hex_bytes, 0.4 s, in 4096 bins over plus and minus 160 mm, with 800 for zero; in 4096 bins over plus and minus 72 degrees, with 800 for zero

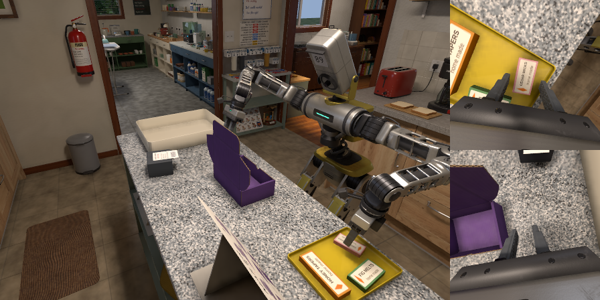R 1 529 1167, -37 91 -20, -47 0 88, 30. L 390 635 624, -14 98 15, 73 -1 69, 61. Base. Camera 1529, 0 47 88, 100 1 0

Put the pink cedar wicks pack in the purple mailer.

800800800800800800BAB7B47FA97B80080080070E800800800
